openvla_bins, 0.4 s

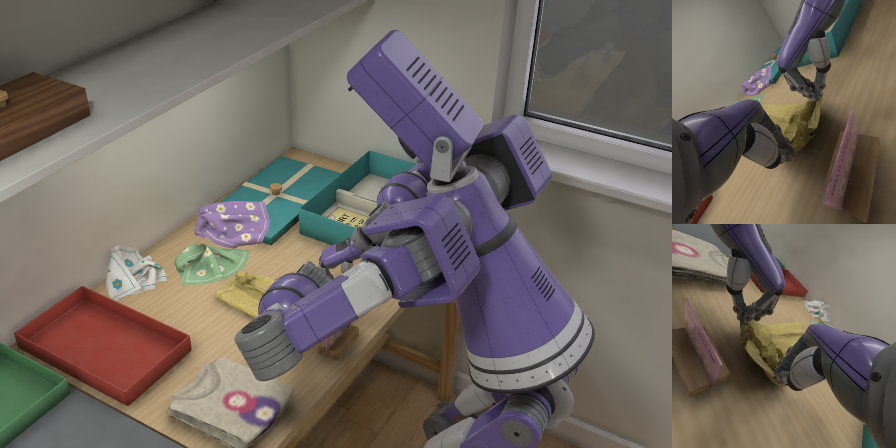R -5 155 1958, -7 83 55, -100 -8 -1, 0, tips 14 43 124, 22 51 126, 6 51 126, -13 47 122. L -73 211 1873, -2 79 61, 31 59 -75, 0, tips 13 -41 124, 21 -45 124, 5 -52 125, -13 -47 122. Base. Camera 1281, 0 -83 -55

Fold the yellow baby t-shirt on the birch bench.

122 119 126 128 127 130 0 128 128 128 128 128 128 128 128 128 128 128 128 122 119 126 130 119 124 0 128 128 128 128 128 128 128 128 128 128 128 128 128 128 128
